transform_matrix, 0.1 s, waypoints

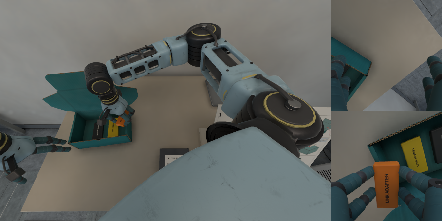R 428 -76 127, 0 -1 -100, 80 60 -1, 30, tips 19 -23 131, 19 23 131, -19 24 131, -19 -23 130. L 426 194 169, 0 0 -100, -8 100 0, 112, tips 19 66 131, 19 -66 131, -19 -66 131, -19 66 131. Base. Head -40 57. Camera 108 -44 606, 41 -35 -84, -64 -77 0
right matrix: -0.602 0.798 -0.003 0.428 0.798 0.602 -0.007 -0.076 -0.004 -0.007 -1.000 0.127; gripper: 0.030; thumb: 0.019 -0.023 0.131; index: 0.019 0.023 0.131; middle: -0.019 0.024 0.131; ring: -0.019 -0.023 0.130
left matrix: -0.997 -0.081 -0.005 0.426 -0.081 0.997 0.003 0.194 0.005 0.003 -1.000 0.169; gripper: 0.112; thumb: 0.019 0.066 0.131; index: 0.019 -0.066 0.131; middle: -0.019 -0.066 0.131; ring: -0.019 0.066 0.131
base: 0.000 0.000 0.000
head: -0.693 1.000

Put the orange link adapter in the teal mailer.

right matrix: -0.778 0.628 0.000 0.485 0.628 0.778 -0.002 0.002 -0.001 -0.002 -1.000 0.127; gripper: 0.016; thumb: 0.019 -0.012 0.127; index: 0.019 0.004 0.124; middle: -0.019 0.005 0.124; ring: -0.019 -0.004 0.124
left matrix: -0.997 -0.078 -0.003 0.426 -0.078 0.997 0.003 0.194 0.003 0.003 -1.000 0.169; thumb: 0.019 0.067 0.131; index: 0.019 -0.066 0.130; middle: -0.019 -0.066 0.130
head: -0.690 1.001
